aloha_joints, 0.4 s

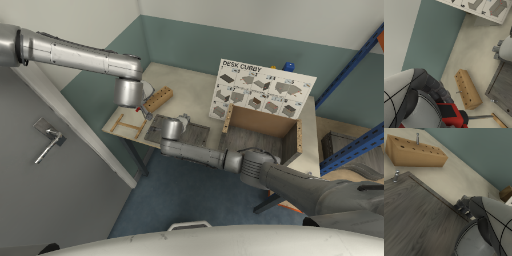R joints 34 6 -65 70 -3 -78 92, 609 18 806, -3 1 -100, 94 -35 -3, 104, tips 6 -37 116, 25 137 117, 6 136 118, -11 135 116. L joints 87 47 -103 104 -145 60 -121, 645 164 1020, 27 44 -86, -84 54 2, 36, tips 14 -23 134, 24 -76 136, 7 -75 135, -11 -73 131. Torso joints 888. Base. Head -5 56. Camera 126 -5 1574, 56 -5 -83, -9 -100 0
[1.518, 0.813, -1.799, 1.821, -2.536, 1.053, -2.112, 0.34, 0.014, -0.023, 0.134, 0.024, -0.076, 0.136, 0.007, -0.075, 0.135, -0.011, -0.073, 0.131, 0.591, 0.099, -1.127, 1.225, -0.055, -1.368, 1.605, 1.00, 0.006, -0.037, 0.116, 0.025, 0.137, 0.117, 0.006, 0.136, 0.118, -0.011, 0.135, 0.116, 0.888, 0.000, 0.000, 0.000, -0.089, 0.976]

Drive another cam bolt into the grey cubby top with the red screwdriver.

[1.528, 0.717, -1.751, 1.360, -2.215, 0.903, -2.319, 0.20, 0.023, -0.073, 0.111, 0.022, -0.045, 0.124, 0.006, -0.061, 0.130, -0.011, -0.065, 0.129, 0.566, 0.086, -1.142, 1.248, -0.093, -1.396, 1.629, 1.00, 0.003, -0.030, 0.121, 0.025, 0.136, 0.118, 0.006, 0.135, 0.119, -0.011, 0.134, 0.117, 0.887, 0.000, 0.000, 0.000, -0.088, 0.976]
